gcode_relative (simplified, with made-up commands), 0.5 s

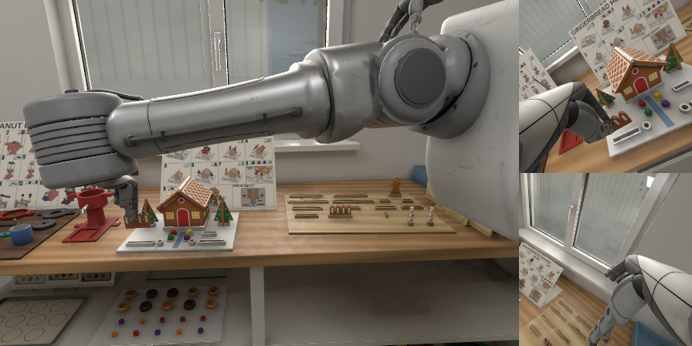R 539 -52 1395, 17 28 -94, 98 4 19, 104, tips 9 -10 133, 25 112 135, 7 113 135, -11 113 131. L 504 701 949, 5 -6 -100, -100 8 -5, 0, tips 17 -42 134, 17 -60 135, 7 -49 68, -11 -47 60. Base. Camera -308 477 1281, 95 -15 -27, -16 -99 -2

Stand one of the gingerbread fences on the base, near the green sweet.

T1 G91 G1 X0.4 Y-0.1 Z-0.2
T2 G91 G1 X-1.0 Y0.0 Z-29.3 A-0.4 B0.1 C-0.1 S0.0
